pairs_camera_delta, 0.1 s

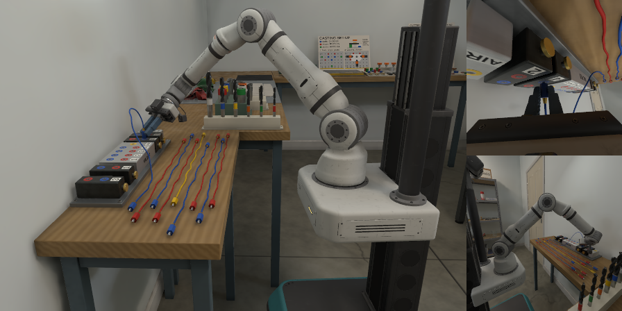R -297 -80 1263, -50 77 -41, 78 20 -59, 13. Base. Camera 411, -2 -94 -33

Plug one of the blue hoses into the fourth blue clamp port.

position x=+1 y=+24 z=+6 rotation rx=+2.5 ry=+0.7 rz=-2.5 grip=-13 | base forward=+0 left=+0 turn_left=+0.0
